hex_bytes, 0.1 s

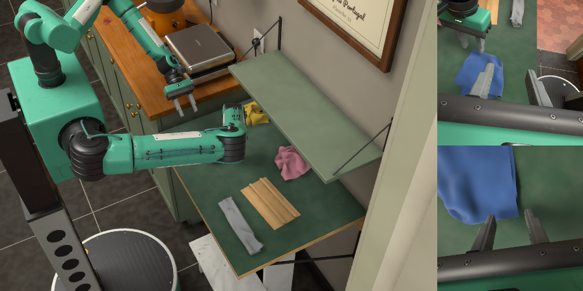R -22 1454 1354, -6 100 2, 96 5 26, 44. L -186 1308 1435, 37 57 -73, -89 -1 -45, 48. Base. Camera 1504, -4 72 69, 100 5 0

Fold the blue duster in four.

8048018488197EA82099C8008008008008008008F2800800800
